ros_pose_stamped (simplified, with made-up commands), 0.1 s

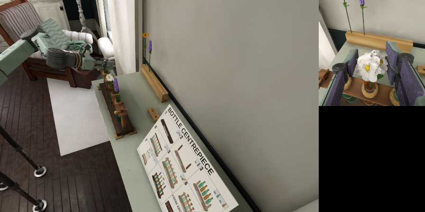R 789 -20 267, 88 24 -41, 26 -96 0, 44. Base. Camera 663 -871 781, 34 63 -70, 91 -41 6
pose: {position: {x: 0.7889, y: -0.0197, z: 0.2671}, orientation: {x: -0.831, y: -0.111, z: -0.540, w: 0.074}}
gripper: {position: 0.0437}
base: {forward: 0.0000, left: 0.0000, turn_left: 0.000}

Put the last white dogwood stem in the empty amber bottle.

pose: {position: {x: 0.7889, y: -0.0197, z: 0.2661}, orientation: {x: -0.831, y: -0.111, z: -0.540, w: 0.074}}
gripper: {position: 0.0699}
